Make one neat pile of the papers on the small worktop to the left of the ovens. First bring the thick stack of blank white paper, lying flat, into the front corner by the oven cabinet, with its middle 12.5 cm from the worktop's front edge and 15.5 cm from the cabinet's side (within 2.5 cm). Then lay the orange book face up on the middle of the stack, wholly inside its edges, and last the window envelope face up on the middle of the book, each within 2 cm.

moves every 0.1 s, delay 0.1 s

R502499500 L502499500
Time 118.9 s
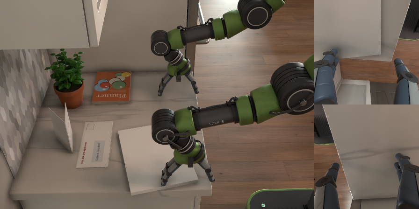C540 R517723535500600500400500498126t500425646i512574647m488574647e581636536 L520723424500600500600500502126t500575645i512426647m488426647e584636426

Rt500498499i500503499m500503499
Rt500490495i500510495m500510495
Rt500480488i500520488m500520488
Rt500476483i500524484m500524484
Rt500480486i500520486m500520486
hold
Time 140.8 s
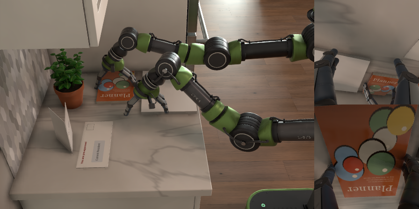C540 R452729552500600500600500507126t500420642i512585640m488584640e555685545 L480717498492597524404499474126t500575645i512426647m488426646e570706460

L436504478522469512500
L438506477522468513500
L439506476523468513500
L445506477521470512500
L452505479519474511500
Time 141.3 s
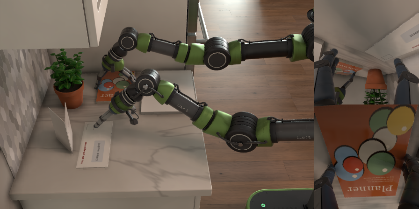C540 R452729552500600500600500507126t500420642i512585640m488584640e555685545 L455719491465584541423499437126t500575645i512426647m488426646e566702454

L466503484514481509500
L478502489510487507500
hold
L497500497
hold
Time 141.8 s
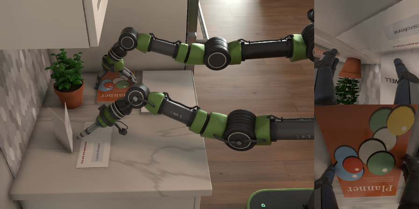C540 R452729552500600500600500507126t500420642i512585640m488584640e555685545 L439720485444570545442506418126t500575645i512426647m488426646e563697451

hold
Rt500533509i500473510m500476509 L496509502500499500500
L492518504500498500500
L493523504
L498519502
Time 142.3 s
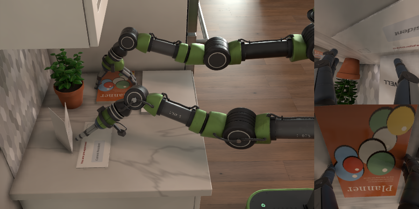C540 R452729552500600500600500507126t500420642i512585640m488584640e555685545 L438723485443570544443506418126t500575645i512426647m488426646e562694452

L504512498
L508505494
L517504490500500499500
L526504487499499497500
L537504483497498494500
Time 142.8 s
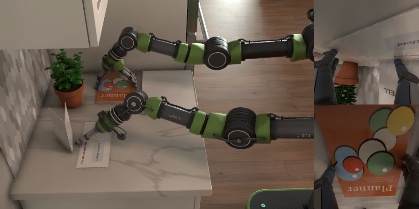C540 R452728552500600500600500507126t500420642i512585640m488584640e555685545 L439727484442569544444505417126t500575645i512425646m488426646e565702451

L545504479495496491500t500500501
L552504475495494491500
L556504473495493492500t500499501
L560504471496492493500t500498501i500502500
L561504470497491494500i500502501
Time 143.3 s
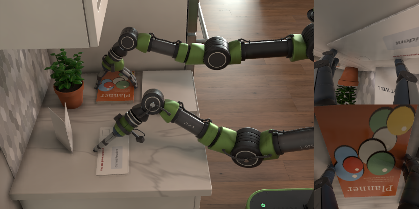C540 R452728552500600500600500507126t500420642i512585640m488584640e555685545 L458727475446576535451505413126t500577645i512425646m488426646e575721449

L562504469498491495500t500498501
L562504469499491497500i500503501
L562504469500491498500t500497501
L562504469500491499500i500503502
L562504469501491499500i500503502
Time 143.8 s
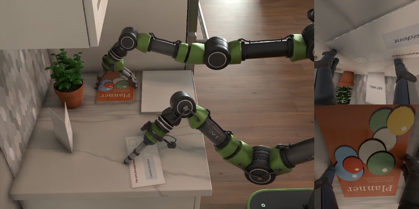C540 R452728552500600500600500507126t500420642i512585640m488584640e555685545 L481727463444579527462504408126t500576646i512425646m488426646e585735446

L561505469501491500500
L560505469501491500500i500504501
L557505470501491501500t500499500
L550505474501493500500i500504501
L542505479501495500500
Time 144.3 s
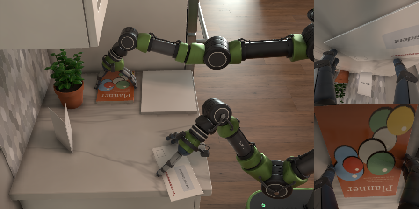C540 R452728552500600500600500507126t500420642i512585640m488584640e555684545 L508727450438576520475504403126t500574646i512425646m488426646e603750440

L536505482501496500500
L532504484501497500500t500500501
L522499489t500500501
L510494495t500500501
L502493498t500499500i500504502
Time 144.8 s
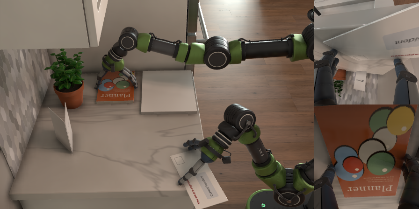C540 R452728552500600500600500507126t500420642i512585640m488584640e555684545 L521727443436575517479505402126t500575646i512426647m488426646e609753438

L500494500t500500499i500501500
Li500498499
hold
hold
L501499499
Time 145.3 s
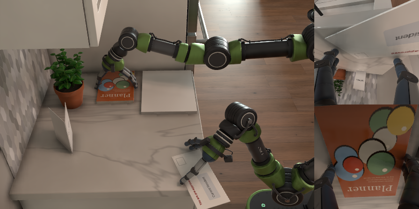C540 R452728552500600500600500507126t500420642i512585640m488584640e555684545 L521725443437576517480505402126t500575645i512427647m488426646e608753438

R503497499e500495500 L501495499i500499500e499496500
R503490499e500487500 L501488499e499488500
R503480499e500478500 L501479500e499480500
R503468499500500500500e499469500 L502471500e497473501
R503464499e499466500 L502467500e496471501
R503465500e499466500 L502468499e496471501
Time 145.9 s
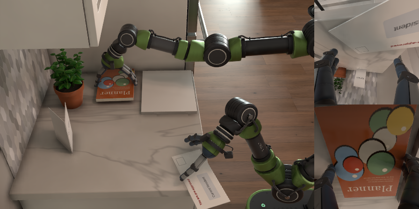C540 R452722552501600500600499507126t500420642i512585640m488584640e555677545 L521718443437576517479505402126t500575645i512426647m488426646e607745439

R503470500e499467500 L501472499e498473500
R502472500e499469500 L500474499e500474500
R502473499e499469500 L501474500e500474500
R503472499e499469500 L501474500e500474500
R503475499i500472510e500471500 L502476500e502475499
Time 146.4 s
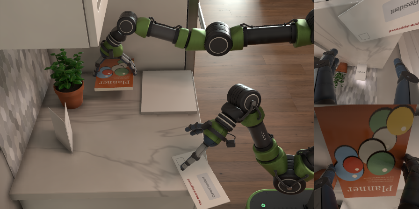C540 R452711552501600500600499507126t500420642i512585640m488584640e555668546 L521707443437576517480505402126t500575645i512426647m488426646e606735439

R503481499e500475500 L501482499e505479498
R503489499
L501497499
hold
hold
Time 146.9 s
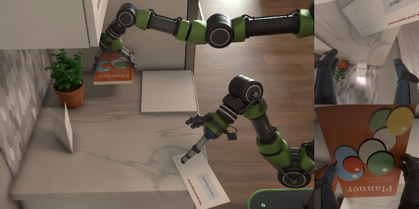C540 R452704552501600500600499507126t500420642i512585640m488584640e555661545 L521700443437576517479505402126t500575645i512426647m488426646e608728438

hold
hold
R514501498 L489490496498504496500
R526505496500499500500 L475481493495509491500
R536510494 L463474489493514486500
